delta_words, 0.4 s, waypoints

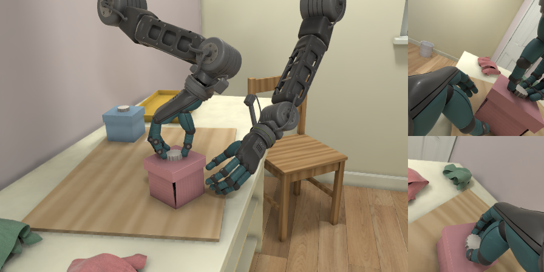R -79 331 727, 0 100 -1, -100 0 -4, 28, tips 15 25 124, 21 68 125, 4 68 125, -12 63 122. L 3 392 735, -85 52 -3, -3 0 100, 62, tips 14 -8 125, 21 -86 125, 4 -86 125, -12 -86 122. Base. Camera 448, -1 38 93, 100 4 0

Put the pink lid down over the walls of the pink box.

R down 3 away 1 tipnear 2 tipright 2 close 15t502523493i500485496m501491497r500500500 L right 1 tipaway 0 open 1t500500500i500500500m500500500r500500500 B500500500
